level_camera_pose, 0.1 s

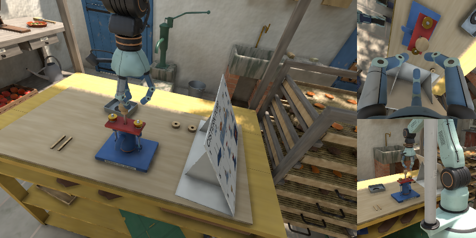R -102 282 414, 0 100 0, 36 0 93, 39, tips 0 -27 147, 24 13 146, -24 14 146. Base. Camera 547, 7 63 77, 99 -11 0
R474570354500600500536500593039t500500500i500500500m500500500 B500500500

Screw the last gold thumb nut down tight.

R466570356500600500522500598039
